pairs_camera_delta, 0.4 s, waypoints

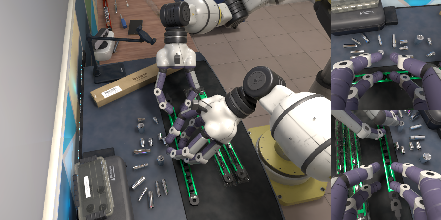R 42 -11 982, 2 98 20, -100 2 -1, 26, tips 29 -26 235, 29 25 235, -29 23 235, -29 -26 234. L 42 123 845, -64 55 53, -8 -74 67, 18, tips 29 22 234, 29 -22 235, -29 -20 235, -29 23 235. Camera 784, -2 -66 -75

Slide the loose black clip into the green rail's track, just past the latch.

R: position x=-1 y=-4 z=+4 rotation rx=-0.4 ry=+0.4 rz=-0.9 grip=-1 thumb thumb_x=+0 thumb_y=+1 thumb_z=+0 index index_x=+0 index_y=+0 index_z=+0 middle middle_x=+0 middle_y=-1 middle_z=-1 ring ring_x=+0 ring_y=+1 ring_z=+0 | L: position x=-1 y=+4 z=+10 rotation rx=+0.8 ry=-0.8 rz=-0.3 thumb thumb_x=+0 thumb_y=+0 thumb_z=+0 index index_x=+0 index_y=+0 index_z=+0 middle middle_x=+0 middle_y=-12 middle_z=+4 ring ring_x=+0 ring_y=+43 ring_z=+7
